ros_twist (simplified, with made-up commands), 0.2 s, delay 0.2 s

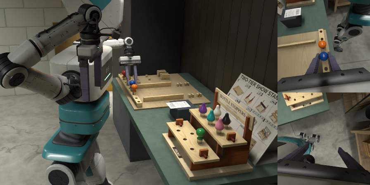R 179 -319 372, 0 0 -100, 0 -100 0, 128. L 166 518 94, 20 -46 -87, -91 -41 0, 36. Base. Camera 504 -1325 786, -15 92 -37, 99 17 2

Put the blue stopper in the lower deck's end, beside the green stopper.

right_twist: {linear: {x: 0.000, y: 0.000, z: 0.000}, angular: {x: 0.00, y: 0.00, z: 0.00}}
right_gripper: {position: 0.128}
left_twist: {linear: {x: 0.041, y: -0.062, z: 0.215}, angular: {x: 0.00, y: 0.00, z: 0.00}}
left_gripper: {position: 0.000}
cmd_vel: {linear: {x: 0.000, y: 0.000}, angular: {z: 0.00}}
